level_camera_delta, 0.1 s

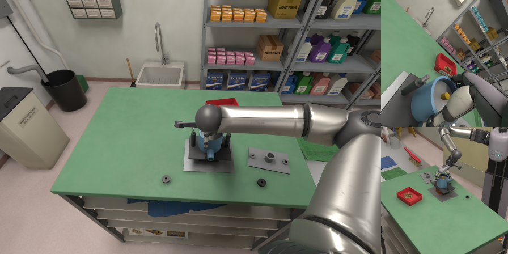R 67 497 412, 0 100 0, 34 0 94, 81, tips 12 -12 102, 18 93 103, 3 83 106, -11 83 102. Base. Head -22 48. Camera 619, 0 74 67, 100 0 0

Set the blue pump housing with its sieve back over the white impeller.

R500509500500500500491t499510502i500489503m500494500r500500500 B500500500
